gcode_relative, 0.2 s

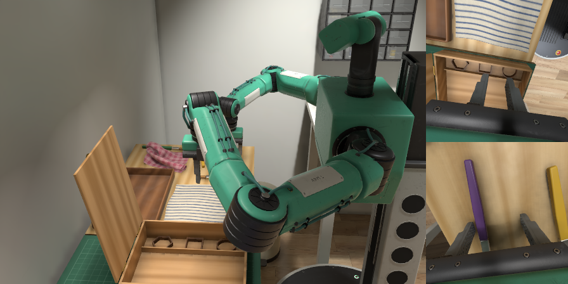R 450 -263 792, 0 0 -100, 100 -3 0, 79. L 475 209 981, 0 0 -100, -100 -1 0, 30. Base. Camera 340 1185 1575, 10 -89 -44, -99 -10 -2

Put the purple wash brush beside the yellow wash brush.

T1 G91 G1 X-14.4 Y5.8 Z3.0 A0.0 B0.1 C-0.5 S39.0
